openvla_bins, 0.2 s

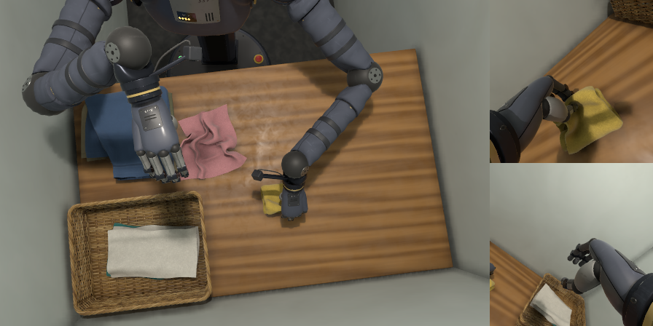R -127 -3 690, 13 56 82, 24 78 -57, 40, tips 15 19 124, 21 74 126, 4 74 126, -12 75 122, -27 76 109. L 126 133 1117, 0 13 99, -7 -99 13, 2, tips 18 -45 122, 22 -64 127, 5 -60 126, -13 -52 122, -28 -53 109. Base. Camera 1169, 0 -10 -100

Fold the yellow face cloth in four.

128 128 128 128 128 128 106 128 128 128 128 128 128 128 128 128 128 128 128 128 128 128 128 128 125 123 128 128 0 128 128 128 128 128 128 128 128 128 128 128 128 128 128 128 128 128 128
